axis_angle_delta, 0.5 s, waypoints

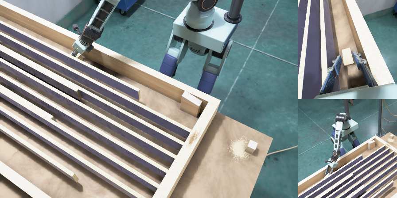R 401 -525 78, 0 -58 -82, -100 0 0, 45. Camera 1056 359 1146, -47 -30 -83, -52 85 -2

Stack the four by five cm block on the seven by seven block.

position: 0.8 2.7 9.7; rotation: 0.75 -0.06 -0.66 0.7
